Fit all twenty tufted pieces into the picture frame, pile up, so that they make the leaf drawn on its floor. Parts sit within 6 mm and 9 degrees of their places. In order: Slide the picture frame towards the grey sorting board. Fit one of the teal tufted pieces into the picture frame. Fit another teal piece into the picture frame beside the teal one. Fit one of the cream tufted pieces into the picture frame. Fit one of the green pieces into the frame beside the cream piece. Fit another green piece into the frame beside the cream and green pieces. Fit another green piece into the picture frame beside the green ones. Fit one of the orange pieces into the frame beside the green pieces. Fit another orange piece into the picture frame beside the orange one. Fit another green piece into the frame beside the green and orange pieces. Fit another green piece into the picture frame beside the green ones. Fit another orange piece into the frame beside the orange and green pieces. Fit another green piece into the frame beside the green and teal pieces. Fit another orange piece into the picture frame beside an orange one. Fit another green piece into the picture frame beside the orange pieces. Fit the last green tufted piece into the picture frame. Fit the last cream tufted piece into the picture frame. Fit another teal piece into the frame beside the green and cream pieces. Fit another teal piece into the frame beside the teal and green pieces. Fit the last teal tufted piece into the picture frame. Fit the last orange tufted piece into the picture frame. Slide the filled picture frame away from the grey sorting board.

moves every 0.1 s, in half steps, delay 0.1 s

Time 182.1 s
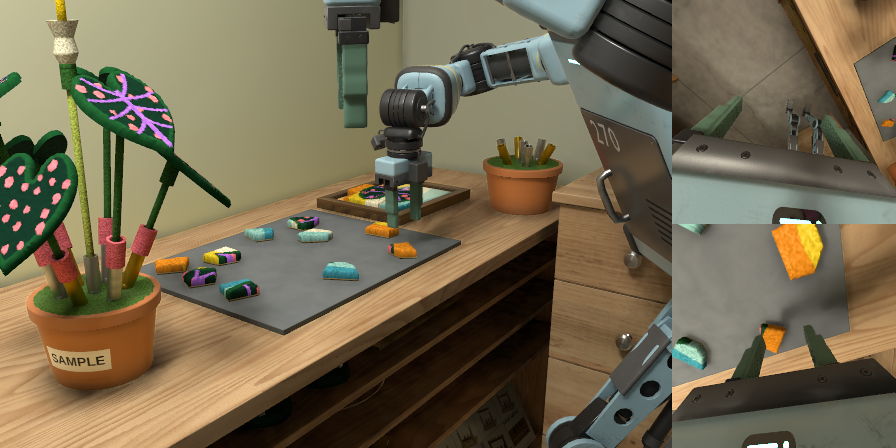C517 R532602585502600502576497565055e574536646 L502527430500600500497500600110e557505388

R495508476499526503500
R498504490499514503500
hold
hold
R500500500
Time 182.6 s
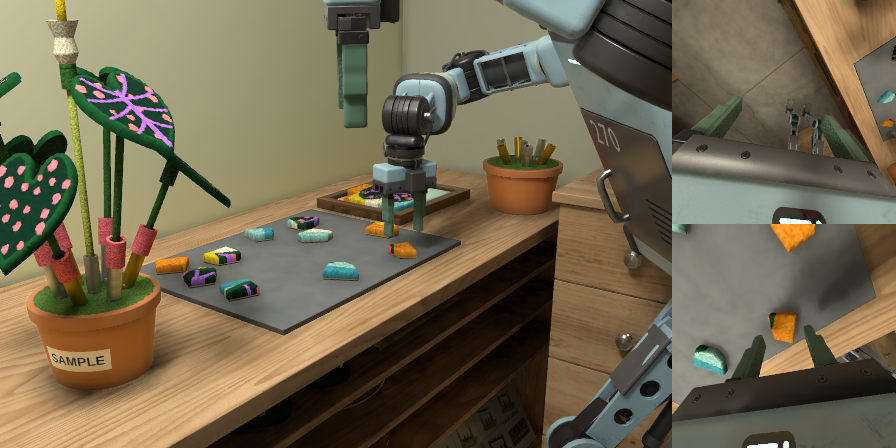C517 R531604578500600500588500547055e571540644 L502527430500600500497500600110e557505388

R500504500
R502516499499500498500
R504530498
R501538497
R499536498e496508495
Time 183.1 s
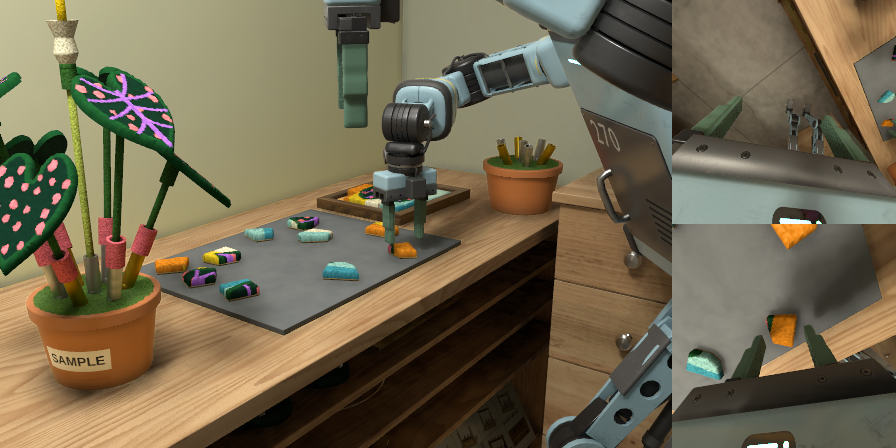C517 R531608578501600500588500547055e571541643 L502527430500600500497500600110e557505388

R500528500
R500516500
hold
R500502500
R500500500500498500485
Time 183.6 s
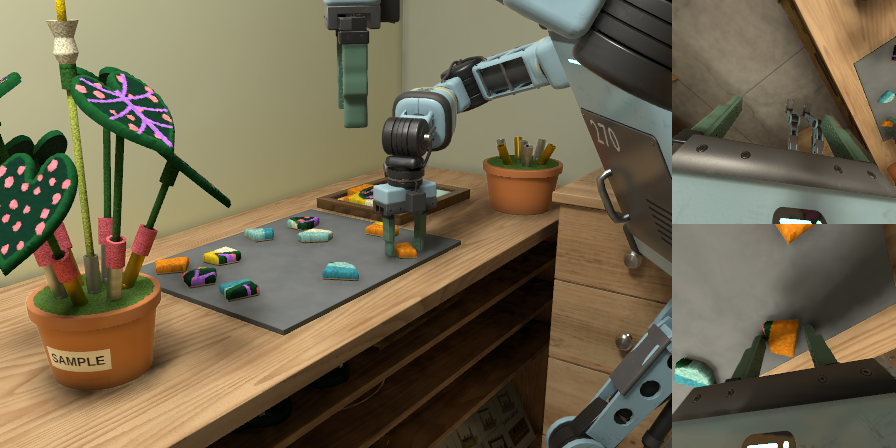C517 R531614578501600500588500547055e570543642 L502527430500600500497500600110e557505388

hold
R500500500
hold
hold
hold
hold
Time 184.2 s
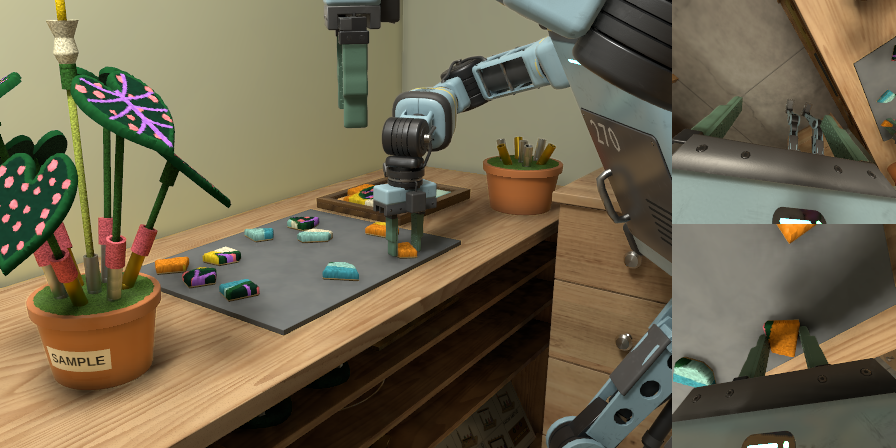C517 R531614578501600500588500548042e570543642 L502527430500600500497500600110e557505388

hold
R500498500
R500492500
R500482500
R500474500
R500470500
R500472500
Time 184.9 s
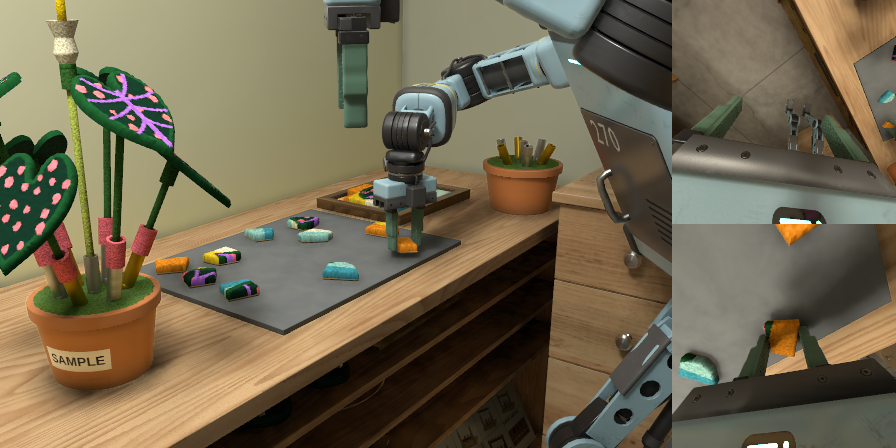C517 R531610578500600500588500548042e570541643 L502527430500600500497500600110e557505388

R498478501
hold
R500498500
hold
hold
R501494513500488500500
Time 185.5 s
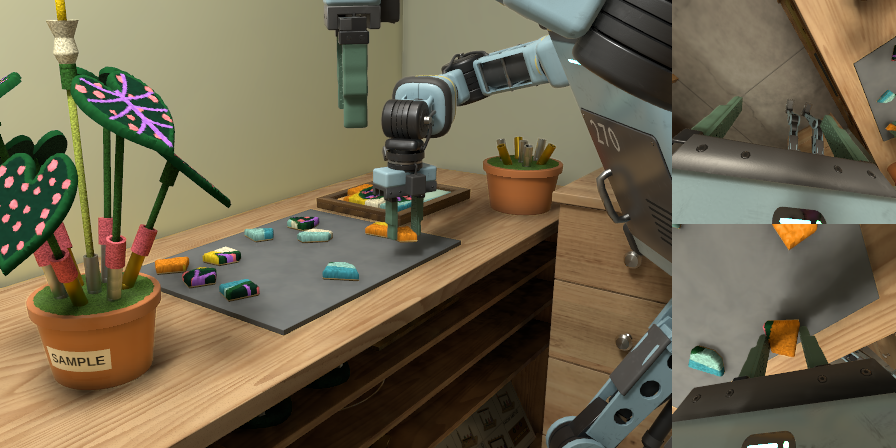C517 R531606578501600500588500548042e570540643 L502527430500600500497500600110e557505388

R499488530500474500500
R499484550500460500500
R498482570500450500500
R496480592501446502500
R496480607503444501500
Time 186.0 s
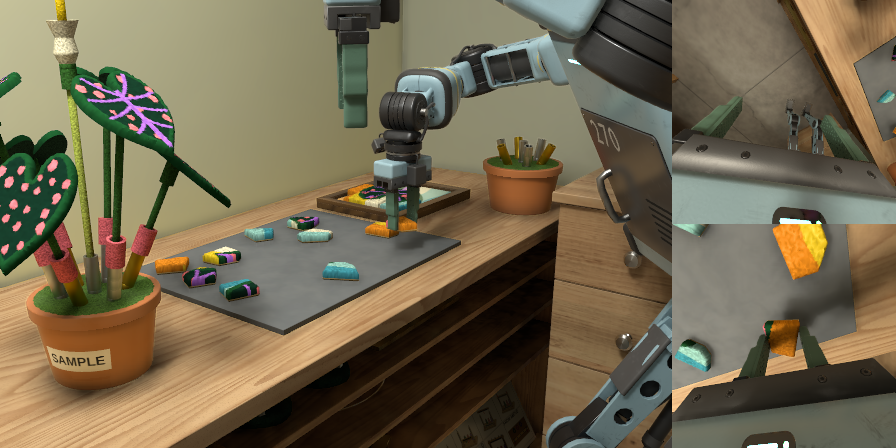C517 R531603588501600500572500570042e578535648 L502527430500600500497500600110e557505388

R496482614503444501500
R496484614500444500500
R496486614500446500500
R497490616502444499500
R497492616503444501500
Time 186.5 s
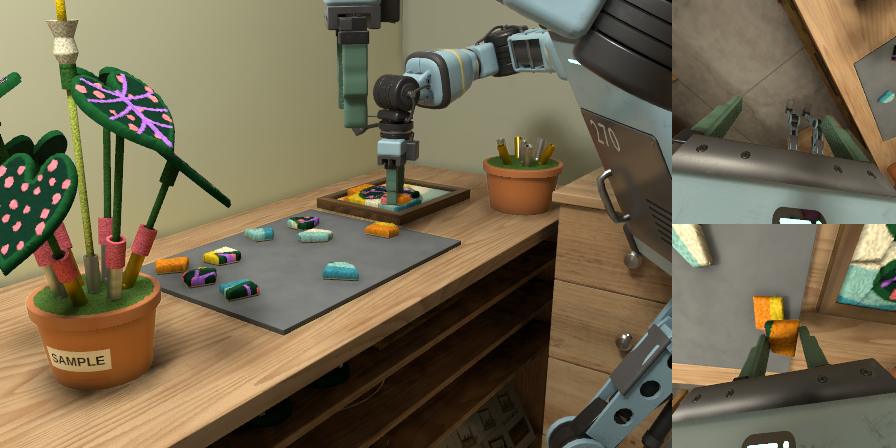C517 R530598618500600500529500596042e595526655 L502527430500600500497500600110e557505388

R497496616501444502500
R497498616500444500500
R496502614502444499500
R496504614502444499500
R496508614500444500500
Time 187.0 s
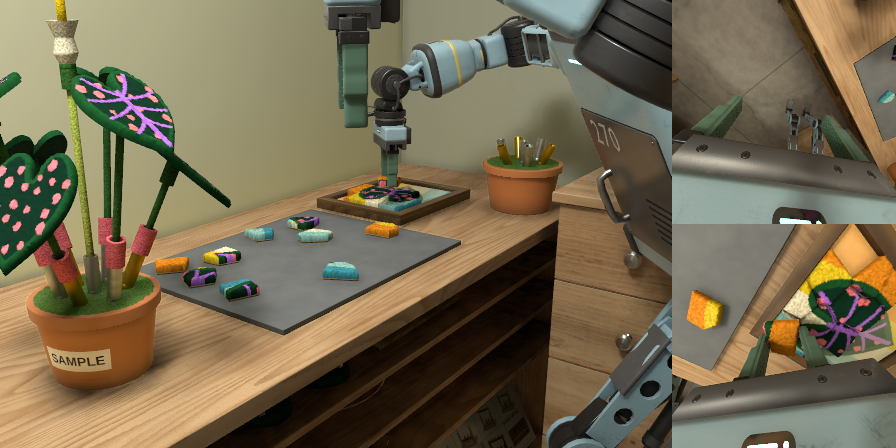C517 R529597649500600500478500598042e603522656 L502527430500600500497500600110e557505388

R496510614501444502500
R496514614503444501500
R498516611502444499500
R498518607502444499500
R497518590503446501500e454518493
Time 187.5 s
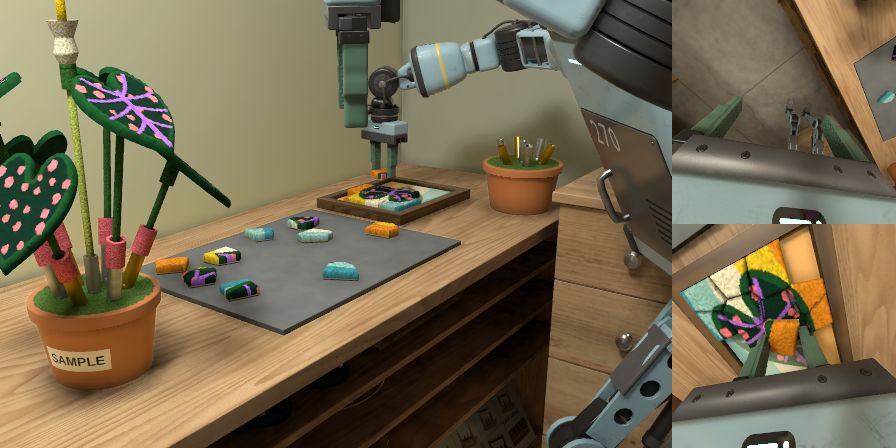C517 R529600679500600500433500574042e599525655 L502527430500600500497500600110e557505388

R496516571503448501500
R495512547502458499500
R501512528499470498500
R499504513500484500500
hold
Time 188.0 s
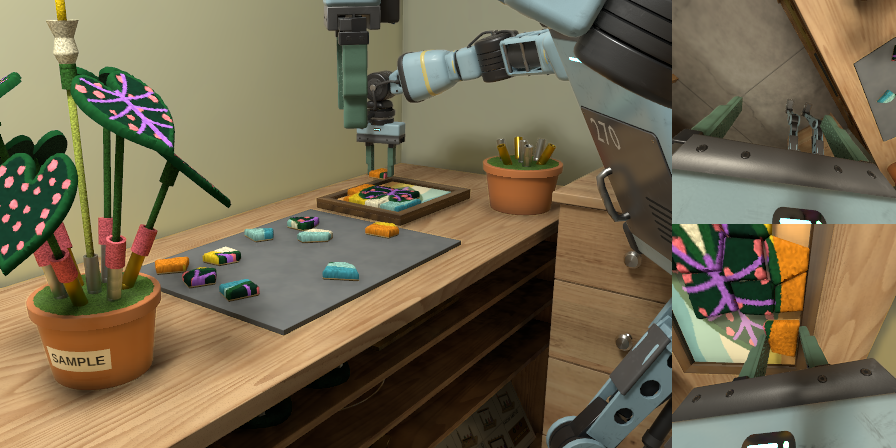C517 R528604696500600500410501543042e588529652 L502528430500600500497500600110e557505388

hold
hold
R500508500
R500516500502502499500
R500522500
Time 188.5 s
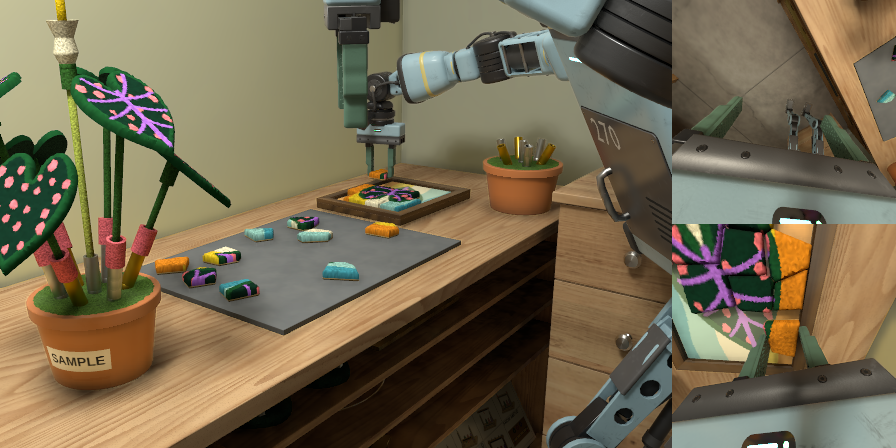C517 R528605697500600500408500540042e588530652 L502527430500600500497500600110e557505388

R500524500501500502500
R502522499505500511500
R500516500508500519500
R497508497507500517500
R490504496
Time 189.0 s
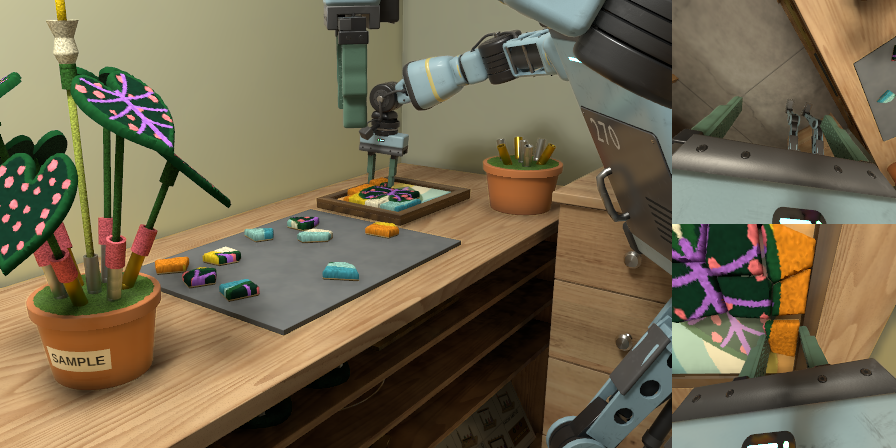C517 R529610697494600504409493540042e592530653 L502527430500600500497500600110e557505388

R488502496502500504500
R490502497501500502518
R496500500
hold
hold
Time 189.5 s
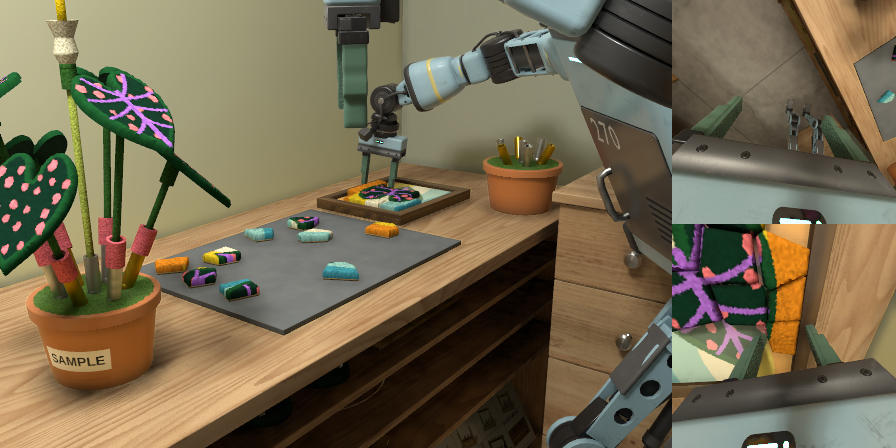C517 R526611696489599505409488540060e593529654 L502527430500600500497500600110e557505388

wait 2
R500492500
R502484499
R500474500
R499472498500498500508
R497476486499496498500
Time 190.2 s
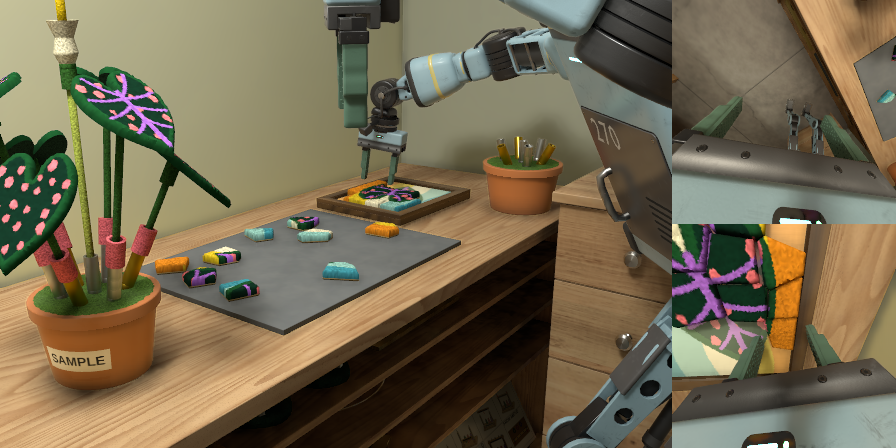C517 R526606696489599505409488540060e594528654 L502527430500600500497500600110e557505388

R494484470499492498500
R489486446499486498500
R484484424499484498500
R478480403499482498500
R476480389499482498500
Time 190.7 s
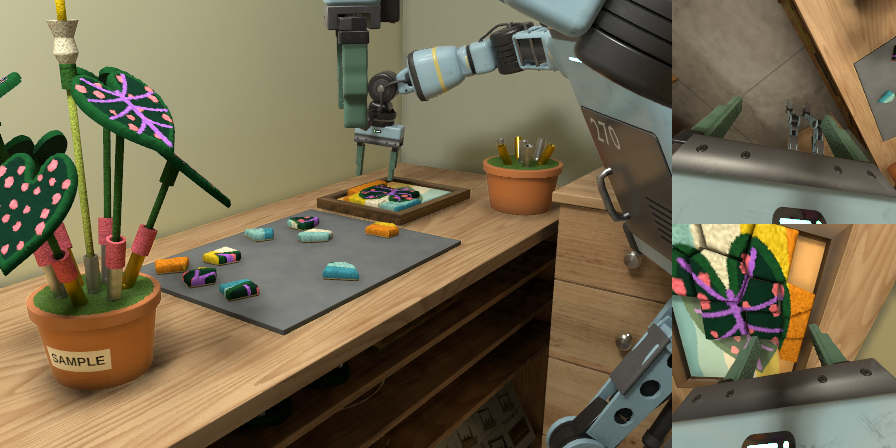C517 R523602683490599504405489530068e597525655 L502527430500600500497500600110e557505388

R474482383498482496500
R473484379498482496500
R475488379498482496500
R475488381499482498500
R475490379497482499500
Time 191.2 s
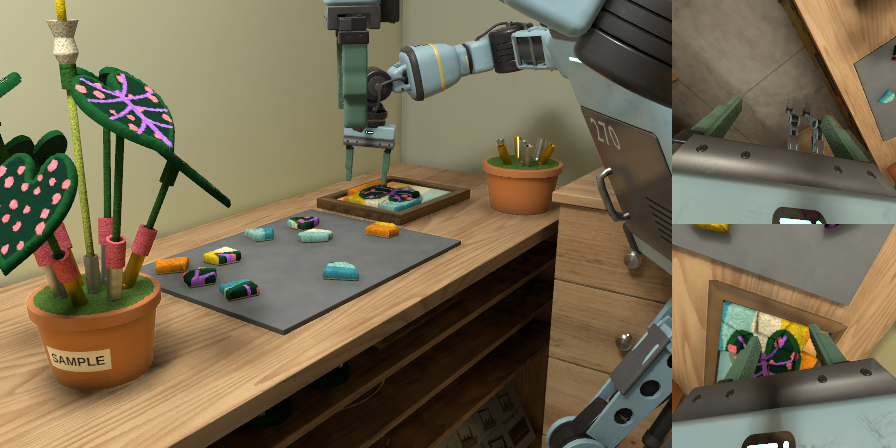C517 R517597651492600502401492513068e596525655 L502527430500600500497500600110e557505388

R475492379497482497500e452512489
R475496379498484496500
R473494379499484498500
R475496379499482498500
R475500379499482498500
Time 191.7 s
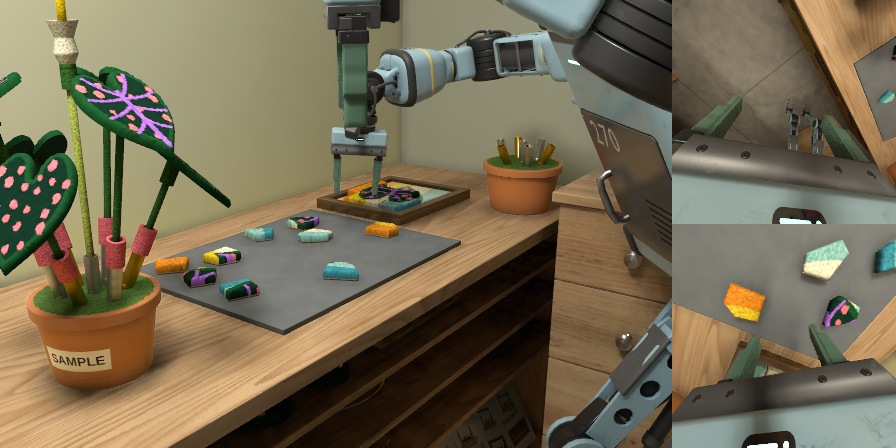C517 R509596619494600500400494497068e583529651 L502527430500600500497500600110e557505388

R473502379499482498500
R473504379500482496500
R475506379500482496500
R475510381499482498500e421516437
R475510381499482498500
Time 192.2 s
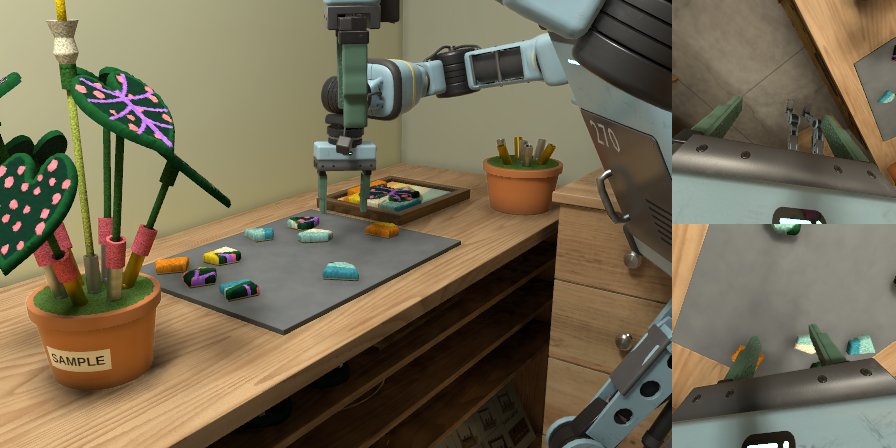C517 R503596589497600500402497482068e563536639 L502527430500600500497500600110e557505388

R475510381499482498500
R476514382501482497500
R475514389501482497500
R479514405499484498500
R485514426500486500500
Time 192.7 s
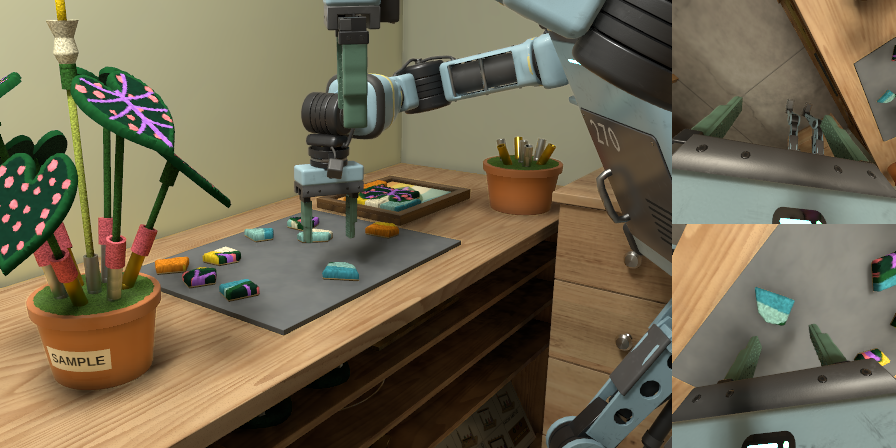C517 R496600558499600500406499466068e544541618 L502527430500600500497500600110e557505388

R490512450500488500500
R494508470500490500500
R497504488
R498500496500498500500
hold
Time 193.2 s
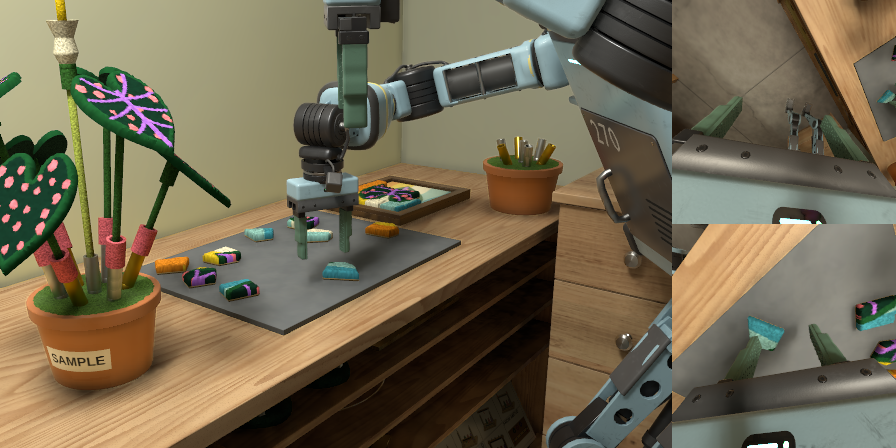C517 R493602545500600500410500457068e538543608 L502527430500600500497500600110e557505388

hold
B504501500
B515505500
B529510500
B543514500
B551517500
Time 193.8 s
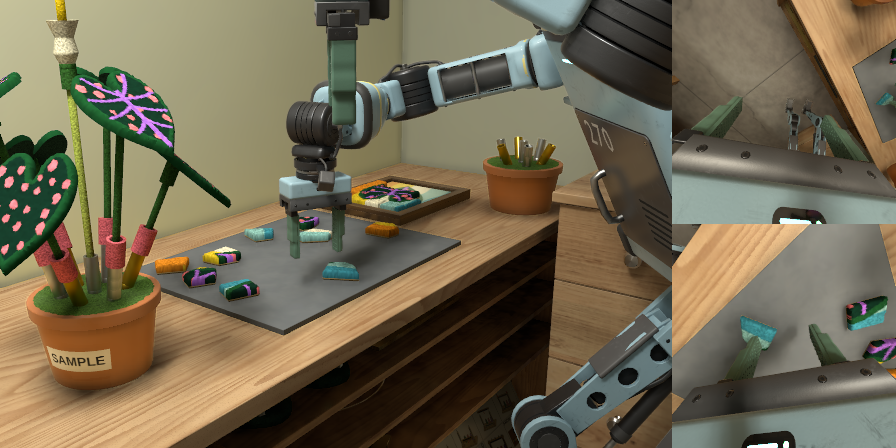C517 R488602544500600500410500456068e532543606 L498527428500600500497500600110e551505386

R496504500 B554518500
B550516500
B541513500
B527509500
B512504500
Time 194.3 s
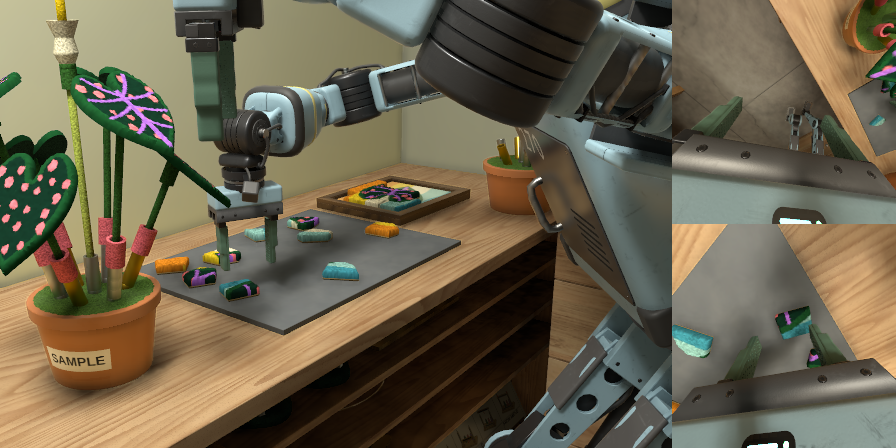C517 R461603534500600500410500456068e506543596 L469528418501600500497500600110e525505376

hold
hold
hold
hold
hold
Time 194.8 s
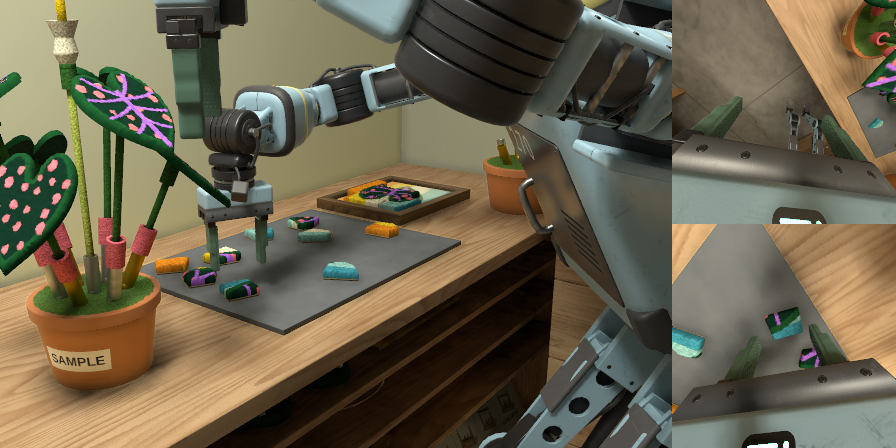C517 R459602533500600500410500456068e503543595 L468527418500600500497500600110e522505375

hold
hold
R502518499
R502536499
R502544499
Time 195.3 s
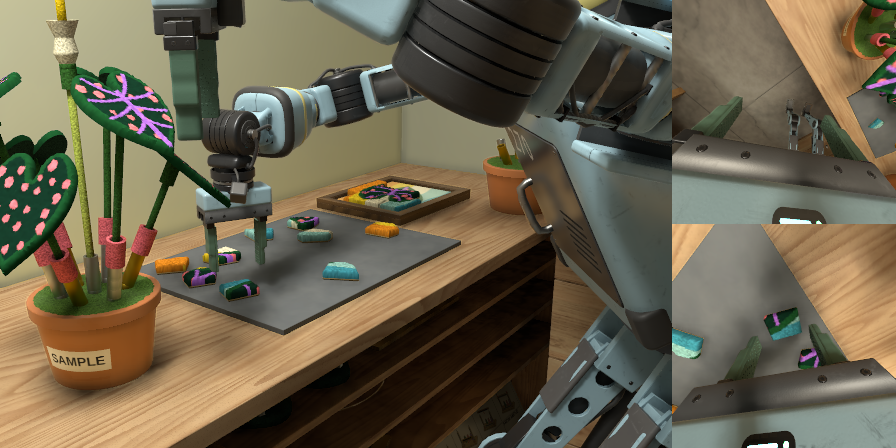C517 R458603533500600500410500457068e503543595 L467527417500600500497500600110e522505375

R502540499
R502530499
R500520500
hold
hold
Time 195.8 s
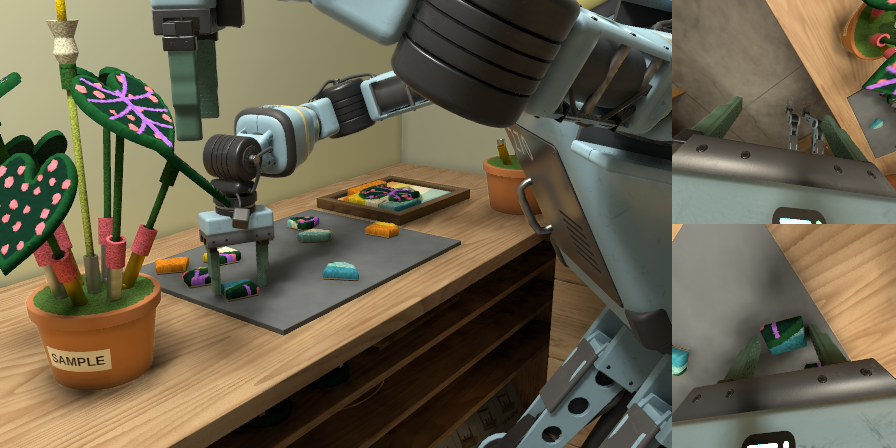C517 R459613533500600500410500456068e504547594 L467527417500600500497500600110e522505375

R499500498500500500485
hold
hold
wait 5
R500498500
R500490500
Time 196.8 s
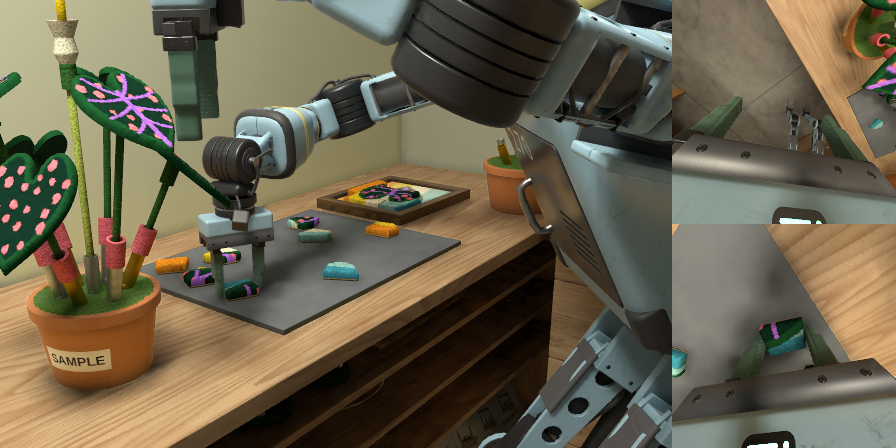C517 R459613533500600500410500456055e504548594 L467527417500600500497500600110e522505375

R500482500
R500474500
R500470500
R500472500
R501478502
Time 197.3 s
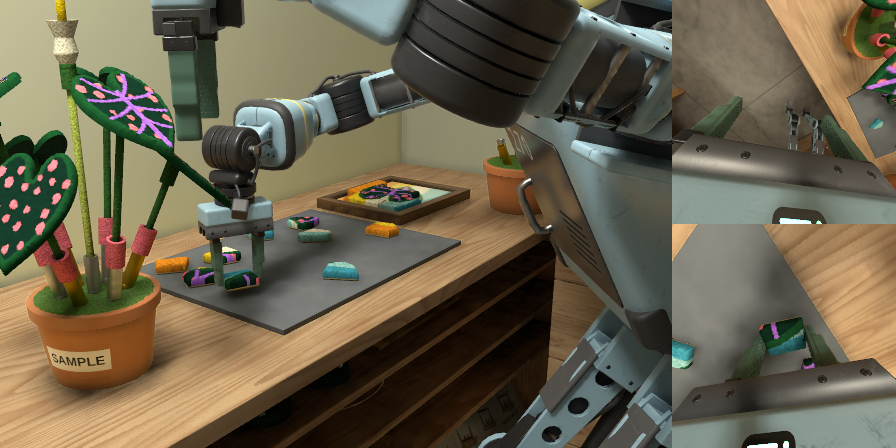C517 R459608533500600500410500456055e504545594 L467527417500600500497500600110e522505375

hold
hold
hold
R499500498
R502498499500502500500
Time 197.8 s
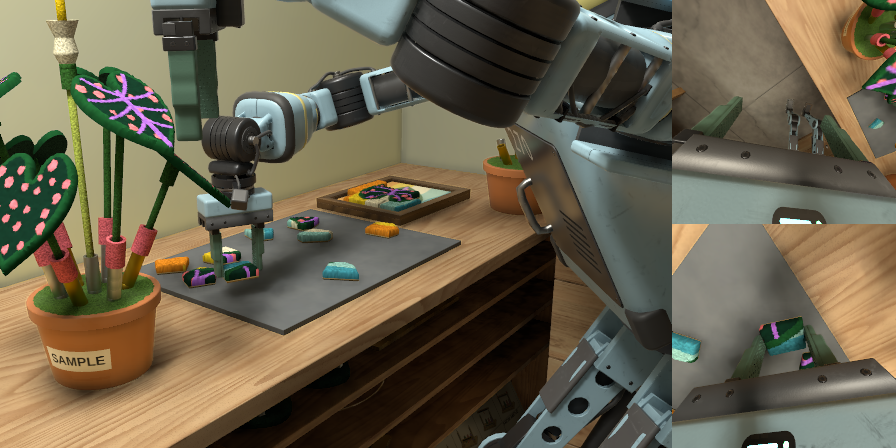C517 R459605533500600500410500457055e503544595 L467527417500600500497500600110e522505375

R509494511500512500500
R517492526500524500500
R529488544500538500500
R541486559499548498500
R552484576499552498500
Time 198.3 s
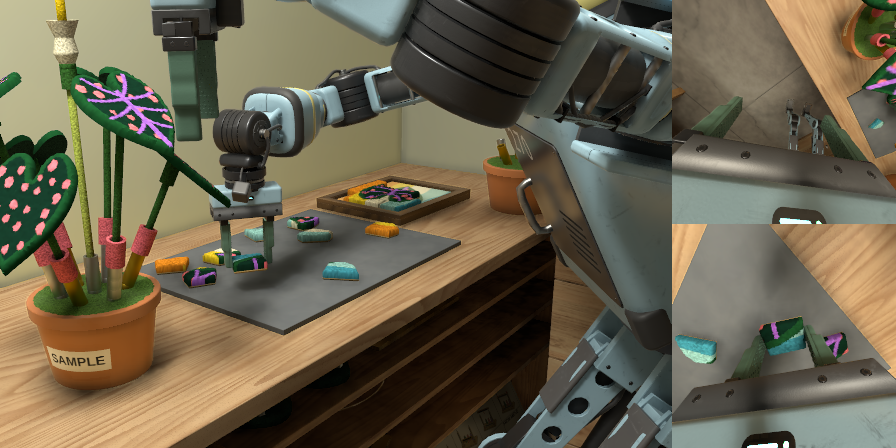C517 R463603540500600500403500477055e506544601 L467527417500600500497500600110e522505375

R562484589500552500500
R567484596500554500500
R567484596499554498500
R566488594499552498500
R566490594500552500500
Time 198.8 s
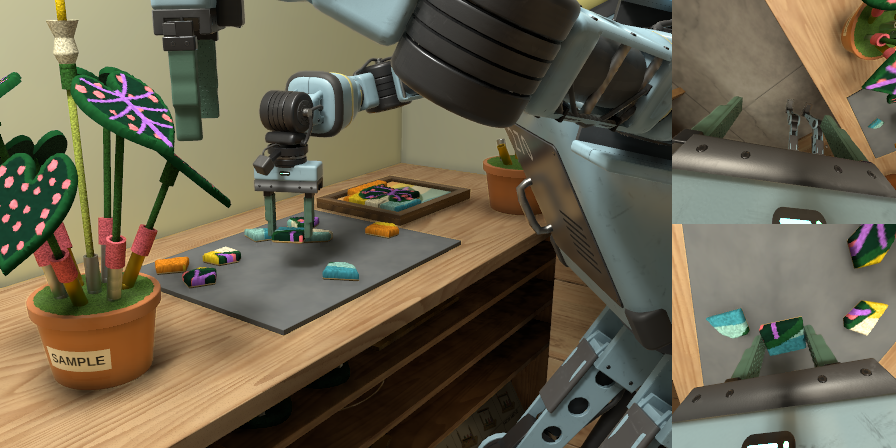C517 R481598564500600500404500526055e524541623 L467527417500600500497500600110e522505375

R567492596500552500500
R565492597499554498500
R565494597499554498500
R567496596501552497500
R567496596502552499500
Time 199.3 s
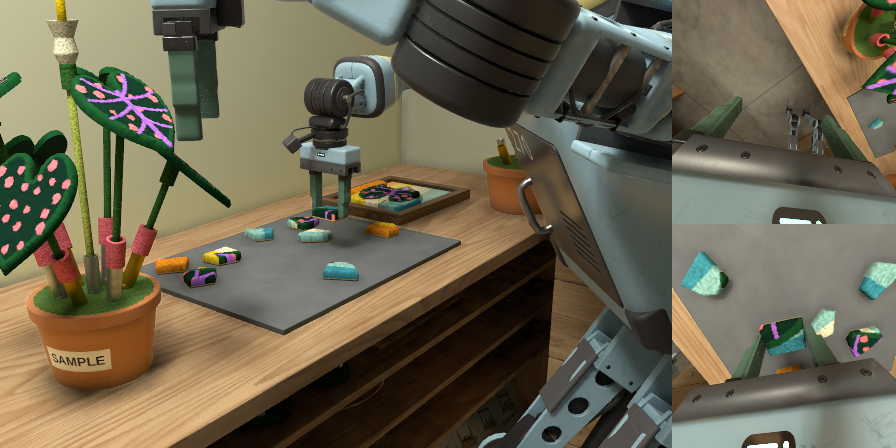C517 R499596589500600499428500569055e552531639 L467527417500600500497500600110e522505375

R567498596500552500500
R567500596500552500500
R567502596500552500500e598448497
R567504596499552498500
R565506597500554500500
